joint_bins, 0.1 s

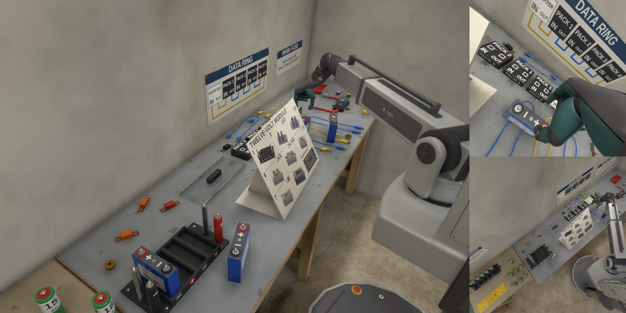R joints 28 94 146 21 -71 -43, 684 -259 177, -11 -2 -99, 97 21 -11, 28, tips 15 15 122, 15 80 123, 6 37 87, -8 31 78, -18 32 70. Torso joints 698. Base. Camera -45 864 762, 61 -57 -55, -69 -72 0

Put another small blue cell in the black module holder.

129 128 128 128 128 127 79 128 128 128 128 128 128 128 128 128 128 128 128 128 128 128 128 128 128 128
